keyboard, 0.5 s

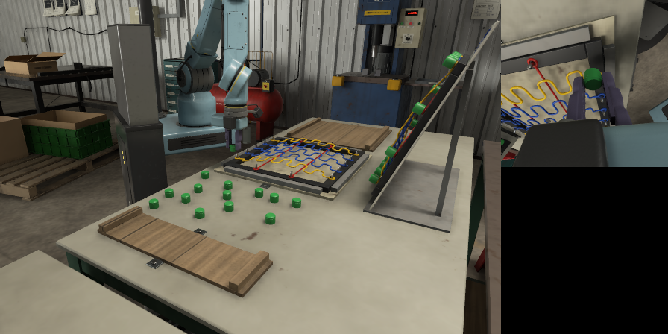R -41 304 976, 0 100 0, -85 0 53, 21. Base. Camera 375, 0 36 93, 100 0 0

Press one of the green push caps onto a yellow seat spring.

> d10 f9 w27 x21
